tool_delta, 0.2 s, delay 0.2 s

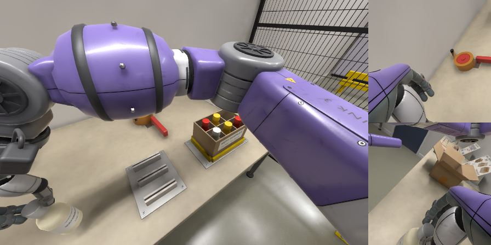R -265 252 63, 0 100 0, -86 0 -51, 19, tips 15 29 124, 24 62 125, 7 62 125, -10 41 57. L -367 128 200, 1 100 0, 9 -1 -100, 47, tips 15 -16 124, 23 -78 126, 6 -77 126, -10 -40 66. Base. Head -7 41. Camera 420, 0 66 75, 100 0 0

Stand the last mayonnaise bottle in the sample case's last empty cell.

R486451421499501517485t503528489i497485495m499487494r500501499 L459472499501500492499t500500500m500501500r500500500 B500500500
